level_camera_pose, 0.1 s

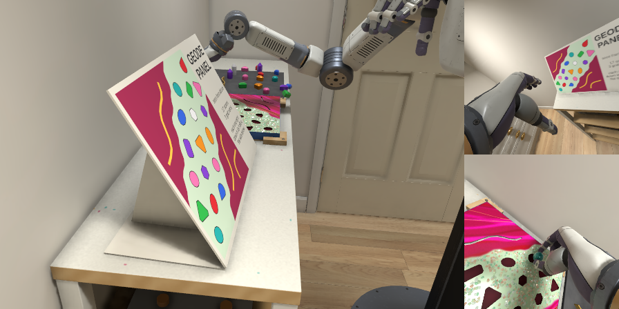R -95 347 1089, -3 100 0, -100 -3 3, 8, tips 15 30 124, 16 62 126, 6 45 63, -10 42 56, -22 42 51. L 249 94 584, -32 94 -13, 86 35 37, 96, tips 15 12 123, 21 -106 124, 4 -106 125, -13 -107 122, -28 -104 102. Base. Camera 1257, 1 45 89, 100 -2 0
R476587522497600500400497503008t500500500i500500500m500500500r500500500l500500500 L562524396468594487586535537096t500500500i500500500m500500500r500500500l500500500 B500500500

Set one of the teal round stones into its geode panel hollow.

R475589521497600500400497503000t501514496i502487496r500499501
